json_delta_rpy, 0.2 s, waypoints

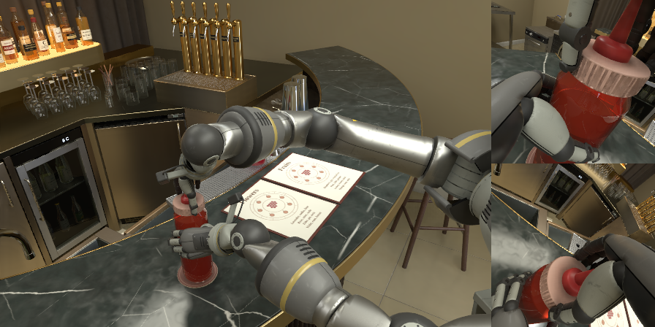R 643 -299 1311, 0 1 -100, 28 -96 -1, 59, tips 13 5 105, 18 77 105, 3 77 105, -10 72 102, -23 73 91. L 641 -299 1229, 3 -84 -54, -100 -3 0, 64, tips 13 -2 104, 18 -79 105, 3 -79 105, -10 -78 102, -23 -74 91. Camera 638 391 1786, -15 -85 -50, -98 20 -5

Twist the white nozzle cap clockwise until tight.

{"right": {"position": {"x": -0.5, "y": -1.0, "z": 0.3}, "rotation": {"roll": -0.7, "pitch": -0.3, "yaw": -7.3}, "grip": 0.55, "thumb": {"thumb_x": 3.6, "thumb_y": 43.8, "thumb_z": -13.1}, "index": {"index_x": -1.0, "index_y": -25.5, "index_z": -2.9}, "middle": {"middle_x": 0.4, "middle_y": -14.6, "middle_z": -2.0}, "ring": {"ring_x": 0.4, "ring_y": -4.5, "ring_z": -0.2}, "little": {"little_x": 0.0, "little_y": 0.3, "little_z": 0.3}}, "left": {"position": {"x": 0.5, "y": 1.0, "z": 0.0}, "rotation": {"roll": 0.0, "pitch": 0.1, "yaw": 0.2}, "grip": 0.62, "thumb": {"thumb_x": 2.2, "thumb_y": -45.0, "thumb_z": -10.0}, "index": {"index_x": -0.5, "index_y": 26.3, "index_z": -1.6}, "middle": {"middle_x": 0.1, "middle_y": 13.9, "middle_z": -1.7}, "ring": {"ring_x": 0.6, "ring_y": 7.1, "ring_z": 0.1}, "little": {"little_x": -0.2, "little_y": -0.5, "little_z": 0.0}}}
